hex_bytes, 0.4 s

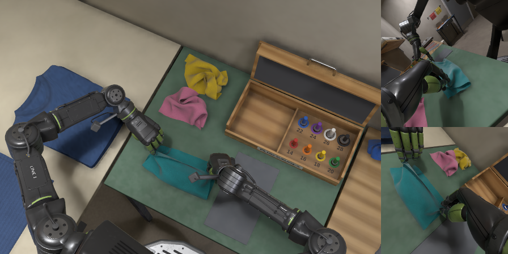R 5 1467 378, -18 97 -18, -4 17 98, 0, tips 16 47 123, 24 55 127, 5 49 125, -13 47 122, -28 49 110. L -189 1468 472, 23 95 -21, -69 31 65, 0, tips 14 -56 120, 24 -56 127, 5 -39 121, -13 -47 122, -27 -49 109. Base. Camera 2371, -4 94 35, 100 4 0

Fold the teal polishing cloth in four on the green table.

7589098E388A8008B3FF2800800800800800800800800800800800800800800800720895904777827853FFF800800800800800800800800800800800800800800800800800800
